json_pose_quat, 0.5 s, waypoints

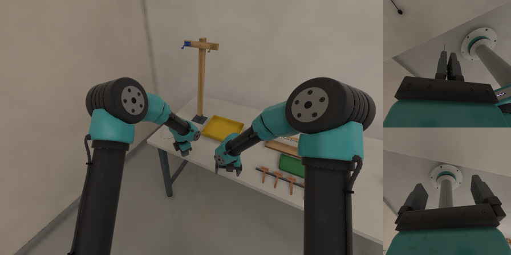R 552 -118 62, 0 0 -100, 0 -100 0, 94. L 636 108 75, 3 -11 -99, -83 -56 4, 6. Head 6 39. Camera 55 9 732, 77 8 -63, 11 -99 0
{"right": {"position": [0.552, -0.118, 0.062], "rotation": [0.000, -1.000, 0.000, 0.000], "gripper": 0.094}, "left": {"position": [0.636, 0.108, 0.075], "rotation": [0.041, 0.881, -0.469, 0.040], "gripper": 0.006}, "head": [0.106, 0.681]}

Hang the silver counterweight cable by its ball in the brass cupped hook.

{"right": {"position": [0.551, -0.117, 0.062]}, "left": {"position": [0.640, 0.111, 0.168], "rotation": [0.048, 0.892, -0.408, 0.188], "gripper": 0.005}}
